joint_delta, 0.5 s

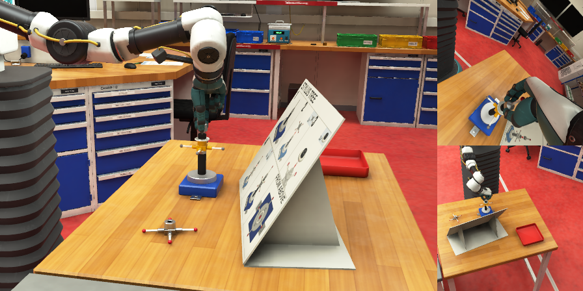R joints 65 13 40 44 -108 -89, 599 -261 160, 0 0 -100, 0 100 0, 13, tips 14 33 123, 24 61 125, 6 63 125, -10 43 56, -22 42 51. Torso joints 408. Base. Camera 619 -1398 437, 2 96 -28, 100 -1 2

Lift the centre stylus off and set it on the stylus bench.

R387517760526532791487t501514496i499495498m500490496r500500500l500500500 B500500500
